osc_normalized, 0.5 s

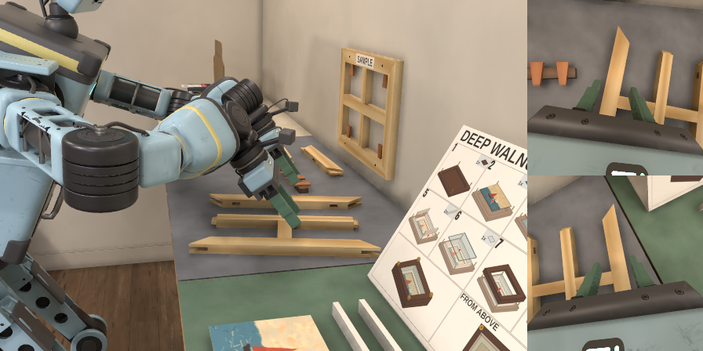R 533 -338 76, 58 -14 -80, -24 -97 0, 50. L 594 -102 76, 54 -14 -83, -24 -97 1, 51. Base. Camera 282 -1265 459, 20 93 -30, 98 -20 1

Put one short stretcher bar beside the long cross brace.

[0.001, -0.004, -0.001, 0.000, 0.000, 0.000, 0.08, 0.000, 0.000, 0.000, 0.000, 0.000, 0.000, 0.07, 0.102, 0.204, -0.003]
